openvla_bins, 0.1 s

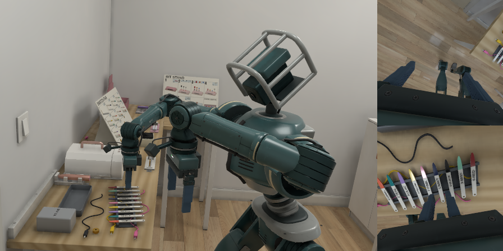R -230 219 1450, -9 96 27, -19 -29 94, 24. L -25 176 950, -9 96 28, -32 -29 90, 110. Base. Camera 712, 9 -96 -28

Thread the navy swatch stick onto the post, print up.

126 136 130 128 128 128 57 128 128 128 128 128 128 255 128 128 128
